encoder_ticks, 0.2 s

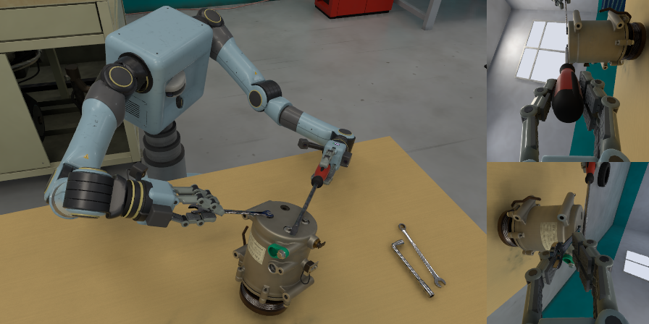R joints 63 65 73 104 -96 39, 566 -514 260, 58 64 -50, 25 45 86, 13. L joints 72 -20 31 96 -71 -3, 682 -192 154, 4 -96 27, 1 -27 -96, 30. Torso joints 201. Camera 851 -938 824, -35 67 -65, 88 47 1
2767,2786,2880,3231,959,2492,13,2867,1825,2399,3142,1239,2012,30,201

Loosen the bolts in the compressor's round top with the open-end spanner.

2772,2783,2877,3219,964,2497,13,2868,1825,2397,3142,1237,2011,1,201
